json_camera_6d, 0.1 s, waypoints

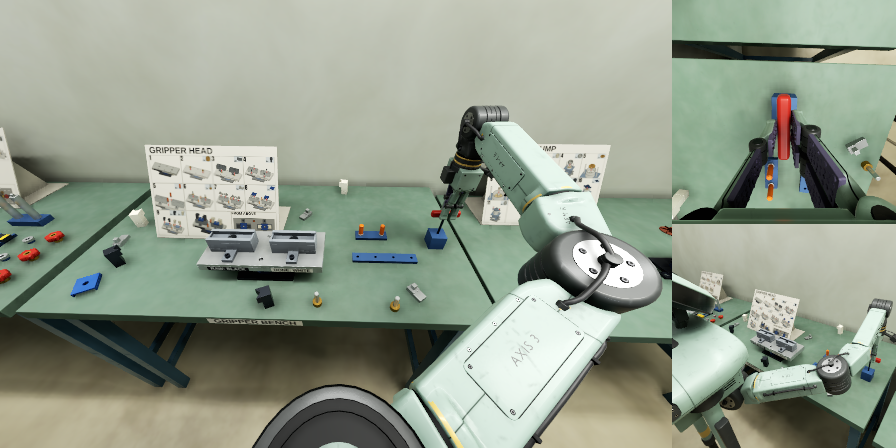R 324 -38 655, 0 76 66, 0 66 -76, 17. Base. Head 1 41. Camera 539, 0 -76 -65
{"arm": {"position": [0.324, -0.038, 0.655], "rotation": [1.000, 0.002, -0.003, -0.004, 0.655, -0.755], "gripper": 0.017}, "base": [0.000, 0.000, 0.000], "head": [0.025, 0.714]}

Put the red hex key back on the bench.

{"arm": {"position": [0.324, -0.039, 0.654], "rotation": [1.000, 0.004, -0.001, -0.003, 0.653, -0.758], "gripper": 0.030}, "base": [0.000, -0.001, 0.000], "head": [0.041, 0.714]}
